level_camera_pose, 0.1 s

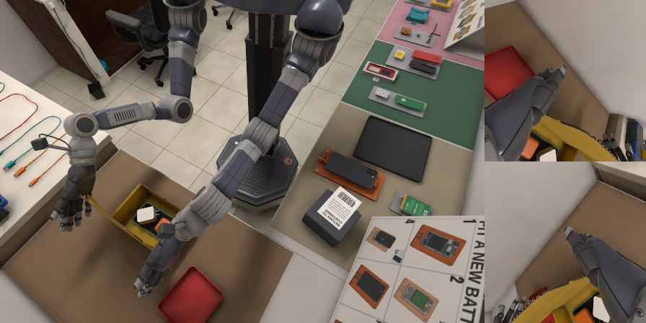R -423 609 202, 55 29 -78, -77 54 -34, 28, tips 55 104 75, 26 140 101, 4 153 102, -18 145 97, -39 121 87. L -286 608 116, -94 30 15, -3 -54 84, 29, tips 55 -104 74, 26 -143 97, 4 -153 102, -18 -145 97, -40 -123 85. Base. Camera 1639, -4 86 50, 100 5 0
R394652301555529422423554466028t500500500i500500500m500500500r500500500l500500500 L429652279406530515497446584029t500500500i500500500m500500500r500500500l500500500 B500500500

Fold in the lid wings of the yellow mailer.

R399653302556529422424555466028i500503496m500500501l499502496 L428652284405529515497446584029
